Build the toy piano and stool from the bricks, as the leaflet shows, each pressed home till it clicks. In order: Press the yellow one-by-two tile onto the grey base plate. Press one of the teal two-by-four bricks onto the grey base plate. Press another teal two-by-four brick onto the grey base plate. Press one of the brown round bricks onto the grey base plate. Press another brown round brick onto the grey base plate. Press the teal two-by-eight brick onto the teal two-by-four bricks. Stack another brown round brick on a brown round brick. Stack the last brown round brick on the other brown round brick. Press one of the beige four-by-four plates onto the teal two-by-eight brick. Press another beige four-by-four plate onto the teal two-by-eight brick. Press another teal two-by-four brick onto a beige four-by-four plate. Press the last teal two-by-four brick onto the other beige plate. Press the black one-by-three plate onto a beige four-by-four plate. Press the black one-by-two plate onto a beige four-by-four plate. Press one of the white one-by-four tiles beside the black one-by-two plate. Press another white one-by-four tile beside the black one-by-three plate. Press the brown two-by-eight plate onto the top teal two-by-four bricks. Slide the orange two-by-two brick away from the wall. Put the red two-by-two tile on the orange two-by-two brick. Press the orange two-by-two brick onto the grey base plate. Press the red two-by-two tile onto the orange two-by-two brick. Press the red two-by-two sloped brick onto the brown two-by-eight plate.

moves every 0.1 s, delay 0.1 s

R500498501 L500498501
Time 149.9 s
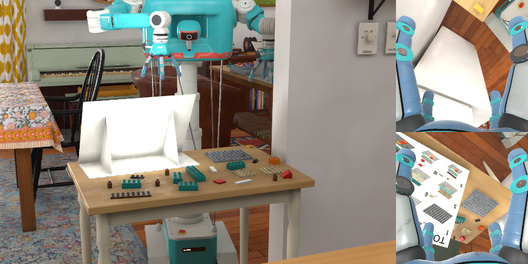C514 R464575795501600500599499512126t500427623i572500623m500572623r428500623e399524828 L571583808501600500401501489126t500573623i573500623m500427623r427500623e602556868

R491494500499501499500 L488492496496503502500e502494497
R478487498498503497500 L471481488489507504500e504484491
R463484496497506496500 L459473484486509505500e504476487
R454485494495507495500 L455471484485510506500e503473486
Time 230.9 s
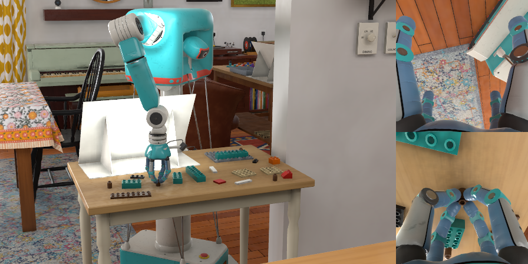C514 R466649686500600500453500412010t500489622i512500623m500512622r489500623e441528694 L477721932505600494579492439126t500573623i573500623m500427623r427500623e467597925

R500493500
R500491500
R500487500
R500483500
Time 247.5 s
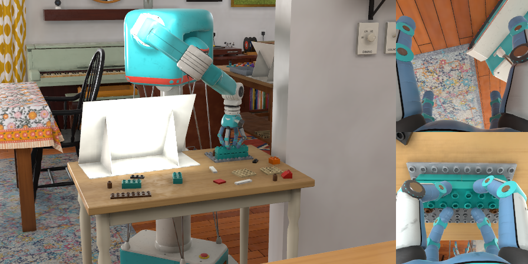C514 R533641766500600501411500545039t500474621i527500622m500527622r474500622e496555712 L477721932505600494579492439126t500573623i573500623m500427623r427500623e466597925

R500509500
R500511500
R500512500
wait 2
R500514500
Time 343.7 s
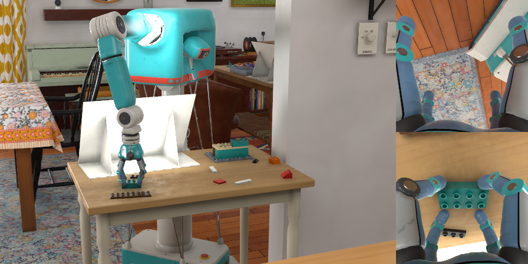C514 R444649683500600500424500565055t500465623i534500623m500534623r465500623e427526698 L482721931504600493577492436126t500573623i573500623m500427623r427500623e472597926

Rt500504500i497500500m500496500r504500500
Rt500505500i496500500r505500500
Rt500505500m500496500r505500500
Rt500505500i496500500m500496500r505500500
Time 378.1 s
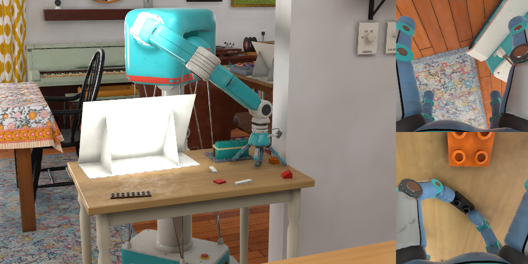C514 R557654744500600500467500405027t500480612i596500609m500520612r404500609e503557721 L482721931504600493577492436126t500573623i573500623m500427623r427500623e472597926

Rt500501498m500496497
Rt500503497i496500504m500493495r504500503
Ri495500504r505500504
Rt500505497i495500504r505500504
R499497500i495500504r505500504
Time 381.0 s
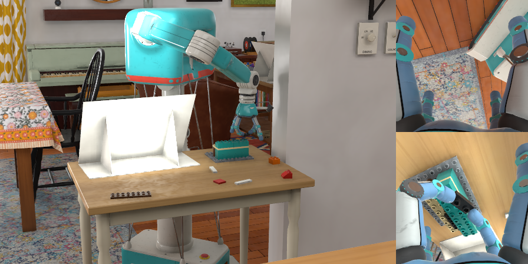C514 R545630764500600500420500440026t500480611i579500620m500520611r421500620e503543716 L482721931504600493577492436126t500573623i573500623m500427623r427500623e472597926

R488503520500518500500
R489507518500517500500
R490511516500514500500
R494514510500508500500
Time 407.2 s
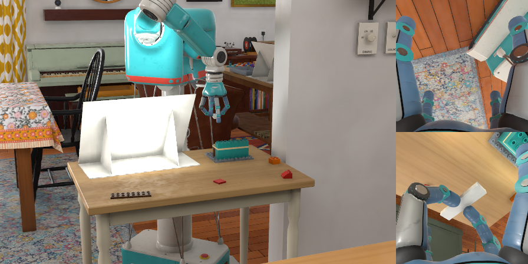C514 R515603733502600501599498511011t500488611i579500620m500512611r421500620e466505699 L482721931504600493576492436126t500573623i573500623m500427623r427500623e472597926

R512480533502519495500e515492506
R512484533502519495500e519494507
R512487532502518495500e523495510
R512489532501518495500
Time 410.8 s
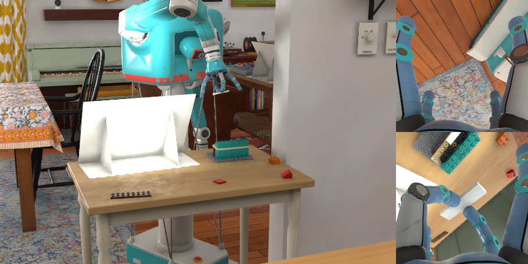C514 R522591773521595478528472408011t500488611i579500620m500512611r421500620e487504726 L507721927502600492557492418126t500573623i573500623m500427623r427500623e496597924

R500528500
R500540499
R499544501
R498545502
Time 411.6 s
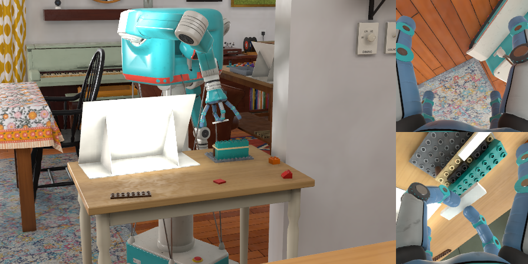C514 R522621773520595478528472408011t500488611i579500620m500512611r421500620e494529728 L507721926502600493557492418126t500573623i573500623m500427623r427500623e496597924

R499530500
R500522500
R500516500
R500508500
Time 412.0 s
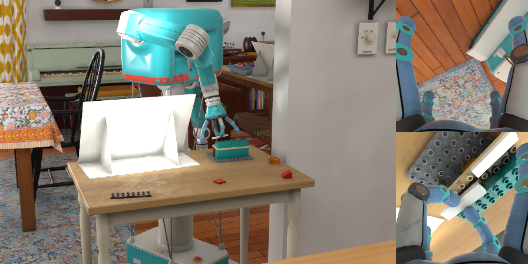C514 R522635773521595478528472408011t500488611i579500620m500512611r421500620e494540730 L507721926502600492557492418126t500573623i573500623m500427623r427500623e496597924

hold
hold
R500502500498499500500
R501505499497499499500
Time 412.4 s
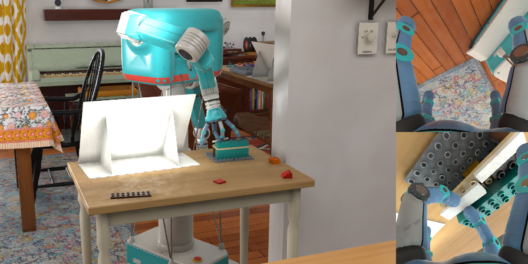C514 R522638773521595478528472408011t500488611i579500620m500512611r421500620e494542731 L507721926502600492557492418126t500573623i573500623m500427623r427500623e496597924

R501504499
R500502500
R499502500
R500502500
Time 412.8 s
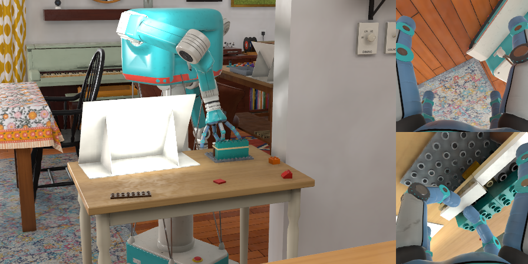C514 R522640773522594475529470409011t500488611i579500620m500512611r421500620e495543732 L507721926502600492557492418126t500573623i573500623m500427623r427500623e496597924

hold
hold
hold
R500497500
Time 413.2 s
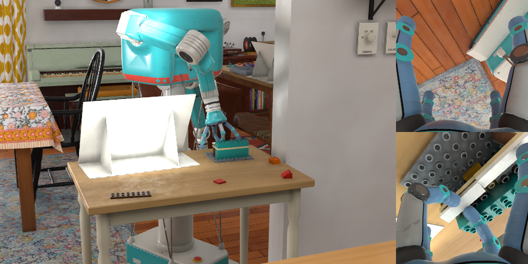C514 R522640773522595476529470409011t500488611i579500620m500512611r421500620e495544732 L507721926502600492557492418126t500573623i573500623m500427623r427500623e496597924

R500496500499500500500
R500496500
R500497500498500499500
R500499499
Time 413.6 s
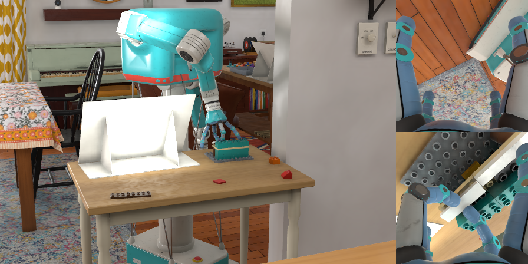C514 R522639773522594474529469409011t500488611i579500620m500512611r421500620e495543732 L507722926502600492557492418126t500573623i573500623m500427623r427500623e496597924

R499501500
R499502500
R500502500
hold
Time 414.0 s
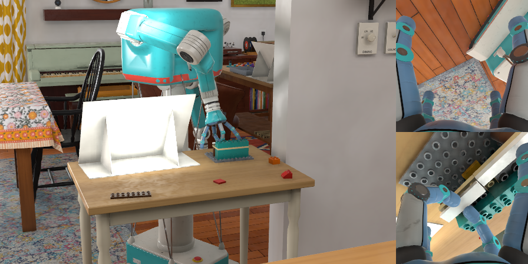C514 R522640773522594473529467410011t500488611i579500620m500512611r421500620e495544733 L507721926502600492557492418126t500573623i573500623m500427623r427500623e496597924

Rt500502499m500493495
hold
hold
Rt500501500m500496498
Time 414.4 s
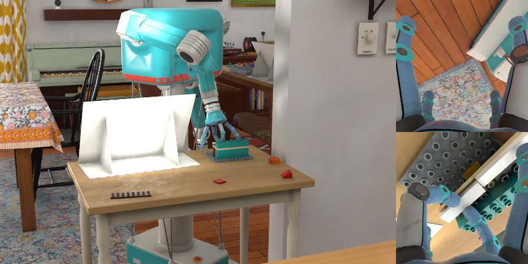C514 R522640773522594473529467410011t500488610i579500620m500512611r421500620e495544733 L507721926502600492557492418126t500573623i573500623m500427623r427500623e496597924

Rt500501500m500500501
Rt500499500m500502501
Rt500497500m500503500
Rt500496500m500504499
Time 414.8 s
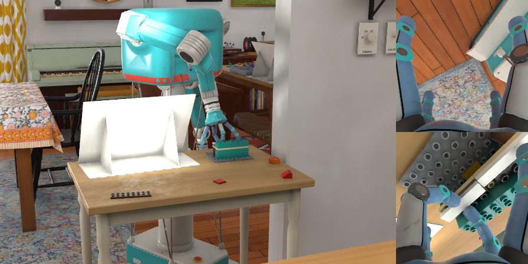C514 R522640773522594473529467410012t500488610i579500620m500513612r421500620e495544733 L507722926502600492557492418126t500573623i573500623m500427623r427500623e496597924

Ri501500499r499500499
Rm500503500
Ri506500497r494500497
R500498500i509500495r489500494
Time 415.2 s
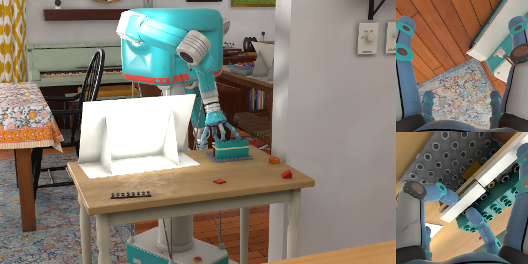C514 R522640772522594473529467410019t500484610i580500619m500516611r420500619e495544733 L507721926502600492557492418126t500573623i573500623m500427623r427500623e496597924

R500496500i509500495
R499495502498500501500t500499501i508500494r492500495
R498497505495502504500i507500494r494500495
R498500508493504506500i506500495r494500496
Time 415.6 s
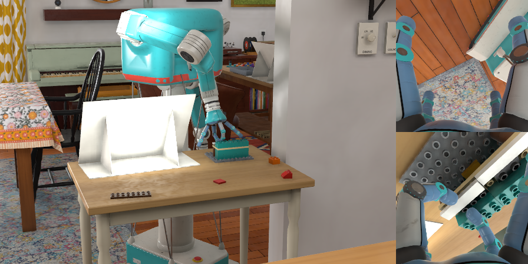C514 R522639773521593471529466410020t500484611i590500614m500517611r409500613e496544733 L507721926502600492557492418126t500573623i573500623m500427623r427500623e496597924

R499500508492504506500i505500496
R499500506494503504500r497500497
R499499503497501502500
hold
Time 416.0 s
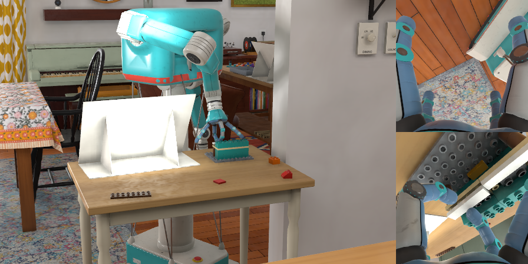C514 R521640776512592462527460413020t500483611i596500609m500517611r405500609e501546740 L507722927502600492557492418126t500573623i573500623m500427623r427500623e496597924

Rr499500499
hold
R501499497r500500501
R502498492
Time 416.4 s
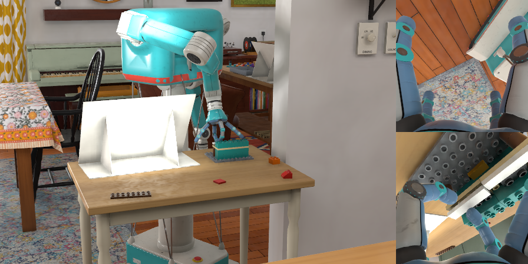C514 R521640776512591462528460413020t500483611i596500609m500517611r404500608e501546741 L507722926502600492557492418126t500573623i573500623m500427623r427500623e496597924

R503500490r500500501
R501503495
R500504500
R499501504r499500499
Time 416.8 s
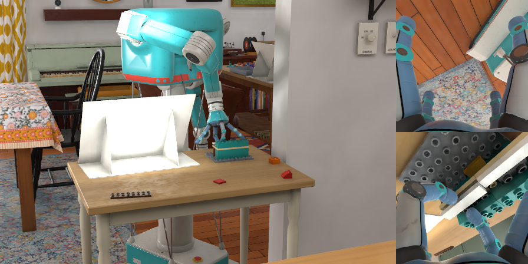C514 R522641773512592462527460413020t500483611i596500609m500517611r405500610e500545739 L507721926502600492557492418126t500573623i573500623m500427623r427500623e496597924

R499499504
R499498503
R499497503
R498496504
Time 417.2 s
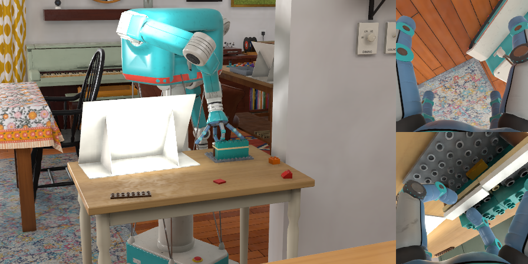C514 R522641774512592462527460413020t500483611i596500609m500517611r405500610e500546740 L507721926502600492557492418126t500573623i573500623m500427623r427500623e496597924

R498496504
R499497503
hold
hold
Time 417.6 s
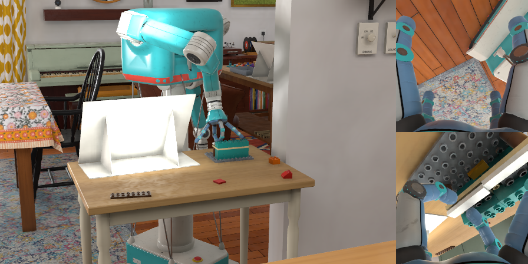C514 R521640775512591462527460413020t500483611i596500609m500517611r405500610e501546741 L507721926502600492557492418126t500573623i573500623m500427623r427500623e496597924

hold
R500506500
R501512501500501500500
R500512501
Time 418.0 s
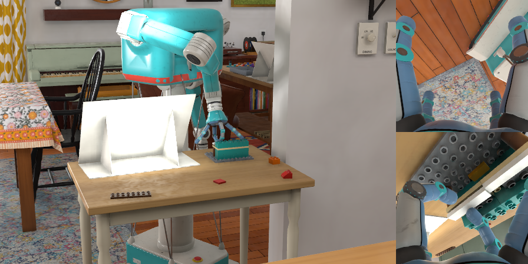C514 R521642775512591462527460413020t500483611i596500609m500517611r405500610e501547741 L507721926502600492557492418126t500573623i573500623m500427623r427500623e496597924

R500511500
R499509500
R499506501m500499505
R499498501m500499507
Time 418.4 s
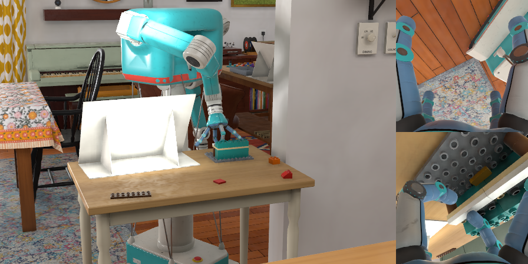C514 R522644775512591461526459413021t500483611i596500609m500518607r405500610e501549742 L507722927503600492557492418126t500573623i573500623m500427623r427500623e496597924

R499490500
R500480499m500499506
R500473500m500499501
R500480500m500499498
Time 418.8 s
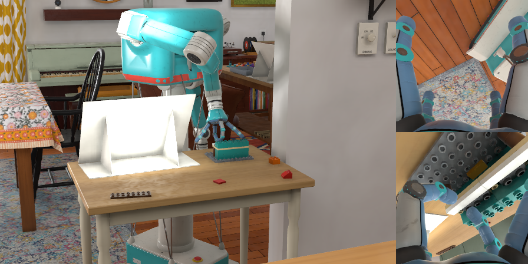C514 R522638776512592462527460412021t500483611i596500609m500517614r405500610e501546741 L507721926502600492557492418126t500573623i573500623m500427623r427500623e496597924

hold
Rm500500498
hold
R499499501
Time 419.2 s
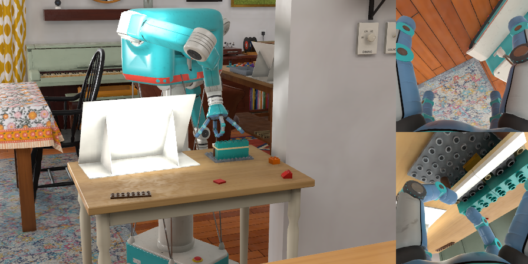C514 R522635775512592461527460412020t500483611i596500609m500516612r405500610e501542740 L507721926502600492557492418126t500573623i573500623m500427623r427500623e496597924

hold
R503497492501502500500
R509494477501505501500
R515493462502508501500
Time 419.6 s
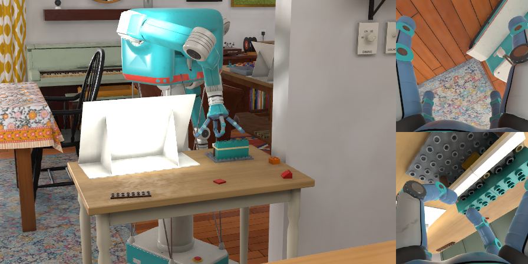C514 R522634773511592462525460412020t500483611i596500609m500516611r405500610e501542739 L507722927502600492557492418126t500573623i573500623m500427623r427500623e496597924

R517495453503511500500
R517497448503512500500
R515498447503513501500
R514499446503514500500
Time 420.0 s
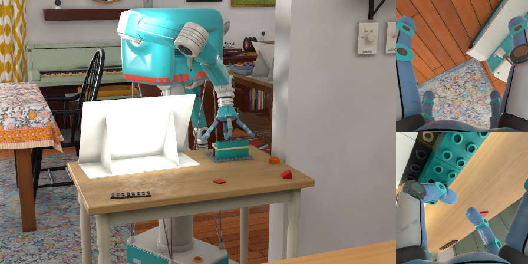C514 R529633753504593464511464407020t500483611i596500609m500517611r405500610e493537729 L507721926502600492557492418126t500573623i573500623m500427623r427500623e496597924

R512500446503514500500
R508501446503514500500
R505501445503515500500
R502501445504516499500
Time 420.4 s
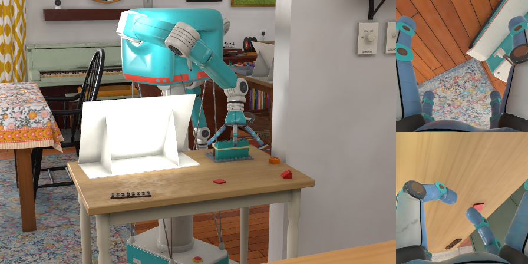C514 R533633729497595469490469406020t500483611i596500609m500517611r405500610e485536721 L507721926502600492557492418126t500573623i573500623m500427623r427500623e496597924

R498502446504517499500
R493502446504518499500
R488503448504518498500
R483503450503518498500
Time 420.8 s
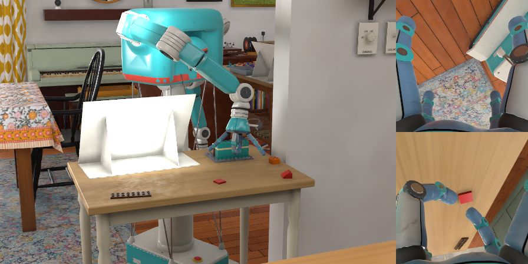C514 R531634706491597477466475409020t500483611i596500609m500517611r405500610e478540717 L507721926502600492557492418126t500573623i573500623m500427623r427500623e496597924

R479503453503518498500
R474503456504518498500
R468504460504518497500
R463504463503518497500
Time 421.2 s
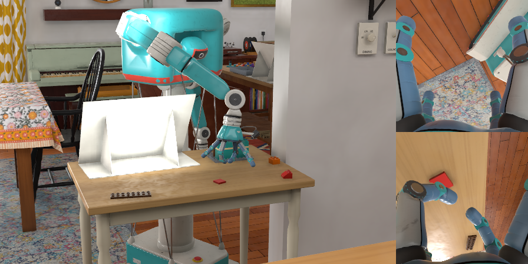C514 R521636686489598485442481421020t500483611i596500609m500517611r405500610e471544713 L507721926502600492557492418126t500573623i573500623m500427623r427500623e496597924

R458504466502518497500
R455504470502518497500
R452505474503517497500
R450504478503516497500
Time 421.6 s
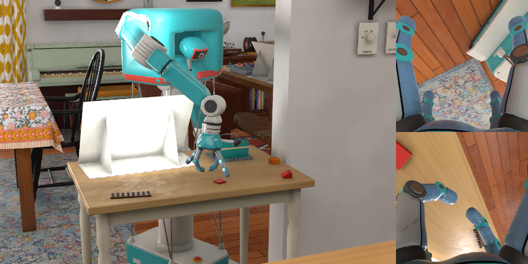C514 R503639672490599492422487439020t500483611i596500609m500517611r405500610e458546708 L507721926502600492557492418126t500573623i573500623m500427623r427500623e496597924

R448504481502516497500e465495492
R447504485501515497500
R447505488501514497500
R446505490501514497500
